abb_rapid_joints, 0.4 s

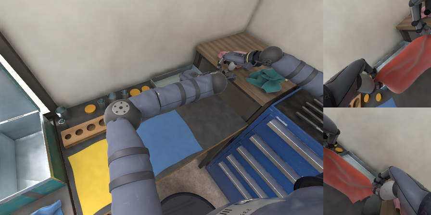R joints 86 64 -78 98 74 -50 20, 631 -299 186, 21 8 -97, 92 31 23, 0, tips 17 41 123, 24 55 125, 6 53 125, -10 43 56, -21 42 51. L joints 91 1 -90 86 41 -90 89, 593 -101 161, 22 2 -98, -97 -7 -22, 0, tips 15 -34 125, 23 -48 125, 7 -50 126, -10 -43 56, -22 -42 51. Torso joints 617. Base. Camera 170 213 665, 55 -26 -80, -33 -94 8
T_ROB_R: MoveAbsJ [85.7,64.1,-78.2,98.0,74.2,-50.1,19.8], vmax, fine, tool0;
T_ROB_R: g_MoveTo 0.0;
T_ROB_R: Set_thumb [16.7,41.2,123.5];
T_ROB_R: Set_index [24.1,54.5,125.5];
T_ROB_R: Set_middle [5.6,52.6,124.5];
T_ROB_R: Set_ring [-9.7,42.8,56.3];
T_ROB_R: Set_little [-21.5,41.6,51.4];
T_ROB_L: MoveAbsJ [91.2,1.0,-89.5,85.9,41.4,-89.8,88.9], vmax, fine, tool0;
T_ROB_L: g_MoveTo 0.0;
T_ROB_L: Set_thumb [15.1,-34.1,125.4];
T_ROB_L: Set_index [23.4,-47.7,124.9];
T_ROB_L: Set_middle [7.0,-49.5,125.9];
T_ROB_L: Set_ring [-10.1,-43.1,55.8];
T_ROB_L: Set_little [-22.1,-42.2,50.9];
Set_torso [616.7];
Set_base [0.0,0.0,0.0];

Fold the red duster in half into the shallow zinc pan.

T_ROB_R: MoveAbsJ [84.4,58.5,-77.3,90.2,72.5,-44.9,17.9], vmax, fine, tool0;
T_ROB_R: Set_thumb [15.7,45.5,122.1];
T_ROB_R: Set_index [22.5,51.8,124.2];
T_ROB_R: Set_middle [5.6,50.3,123.3];
T_ROB_R: Set_ring [-9.8,42.7,56.7];
T_ROB_R: Set_little [-21.1,41.6,51.7];
T_ROB_L: MoveAbsJ [91.9,1.1,-92.1,79.8,38.2,-83.4,86.9], vmax, fine, tool0;
T_ROB_L: Set_thumb [16.2,-54.5,118.6];
T_ROB_L: Set_index [21.0,-40.2,122.0];
T_ROB_L: Set_middle [5.5,-41.0,121.1];
T_ROB_L: Set_ring [-10.2,-43.3,55.7];
T_ROB_L: Set_little [-21.7,-42.2,51.0];
Set_torso [615.2];
Set_base [-0.1,0.0,0.0];
